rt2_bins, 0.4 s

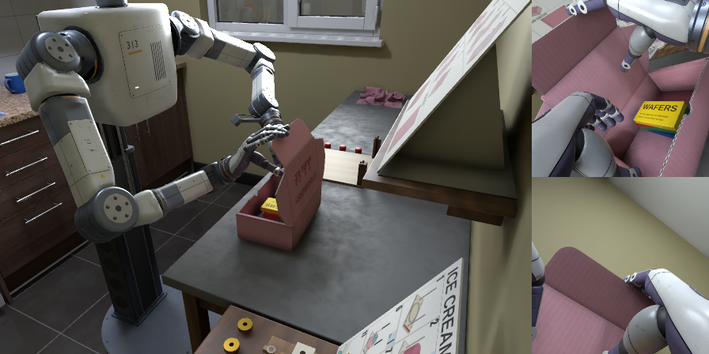R 498 8 216, 100 5 -5, 5 0 100, 96, tips 15 -12 123, 21 113 121, 4 106 125, -13 108 121, -28 105 102. L 456 119 105, 28 -24 -93, -71 60 -37, 65, tips 15 -7 124, 20 -87 126, 4 -88 126, -12 -88 122, -27 -90 109. Base. Camera 815 -773 602, -38 80 -47, 91 41 -2

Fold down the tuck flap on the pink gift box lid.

0 118 128 96 129 126 128 0 128 128 128 128 125 129 128 128 128 128 128 128 128 128 128 128 128 128 128 128 128 57 128 128 128 128 128 128 128 128 128 128 128 128 128 128 128 128 128 128
